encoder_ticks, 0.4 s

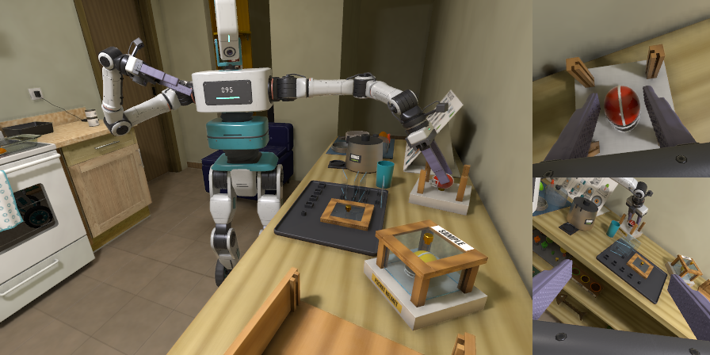R joints 62 45 -17 114 -59 83 -40, 372 -86 371, 0 92 -39, 94 14 32, 128. L joints 100 89 -104 78 -118 67 59, 428 756 82, 25 50 -83, 89 -45 -1, 58. Torso joints 374. Base. Camera 1303 362 446, -90 -17 -39, -16 98 -6
2750,2558,1853,3343,1376,2996,1593,128,3184,3063,865,2940,705,2808,2723,58,374,0,0,2048

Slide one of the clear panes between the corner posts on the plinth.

2750,2558,1853,3344,1376,2996,1594,128,3235,3127,948,3036,727,2894,2592,58,374,0,0,2048
